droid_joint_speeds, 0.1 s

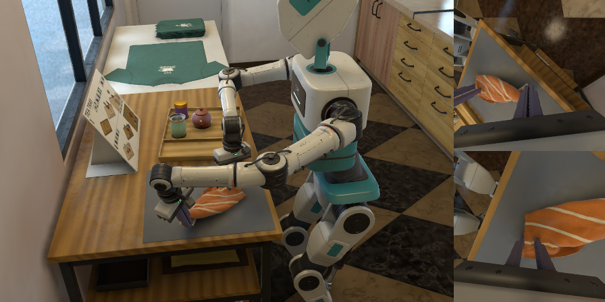R joints 82 5 -96 93 -99 84 -22, 384 50 835, 1 1 -100, 94 35 1, 27. L joints 83 36 -83 45 -77 98 -29, 555 303 893, -21 -31 -93, 58 72 -37, 2. Torso joints 348. Base. Camera 504 1440 1872, -6 -84 -53, -100 9 -3

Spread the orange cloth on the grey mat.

[0.00, -0.02, 0.00, -0.05, 0.01, 0.00, -0.04, 0.81, 0.00, 0.00, 0.00, -0.01, 0.00, 0.00, -0.01, 0.98, 0.000, 0.000, 0.000, 0.00]
